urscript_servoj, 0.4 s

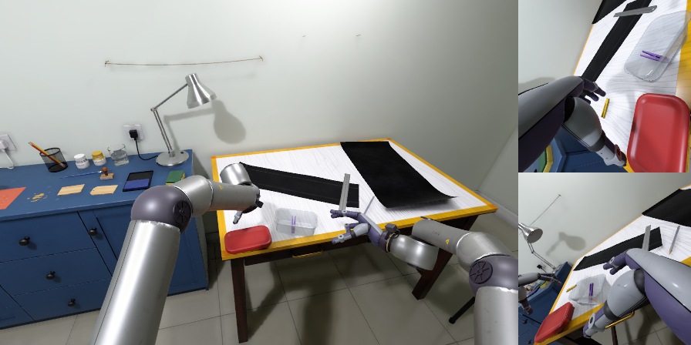R joints 13 61 62 77 47 -45, 696 -134 852, 4 94 -34, 100 -5 0, 106, tips 16 -12 136, 28 115 137, 6 116 138, -11 30 88. L joints -8 54 78 -64 25 33, 727 186 849, 4 25 -97, -95 30 4, 106, tips 16 15 134, 29 -117 136, 5 -118 136, -18 -119 132. Camera 58 16 1464, 82 15 -55, 18 -98 0
servoj([0.2302, 1.0602, 1.0767, 1.3398, 0.8191, -0.7856]) # right
rq_move(0) # right
set_thumb([0.016, -0.012, 0.136]) # right
set_index([0.028, 0.115, 0.137]) # right
set_middle([0.006, 0.116, 0.138]) # right
set_ring([-0.011, 0.030, 0.088]) # right
servoj([-0.1447, 0.9391, 1.3587, -1.1117, 0.4321, 0.5762]) # left
rq_move(0) # left
set_thumb([0.016, 0.015, 0.134]) # left
set_index([0.029, -0.117, 0.136]) # left
set_middle([0.005, -0.118, 0.136]) # left
set_ring([-0.018, -0.119, 0.132]) # left

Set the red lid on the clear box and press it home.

set_thumb([0.016, -0.013, 0.136]) # right
set_index([0.029, 0.115, 0.137]) # right
set_middle([0.005, 0.115, 0.138]) # right
servoj([-0.0855, 0.8463, 1.5709, -1.5648, 0.4056, 1.3473]) # left
set_thumb([0.016, 0.016, 0.134]) # left
set_index([0.028, -0.117, 0.135]) # left
set_middle([0.005, -0.119, 0.136]) # left
set_ring([-0.018, -0.120, 0.131]) # left
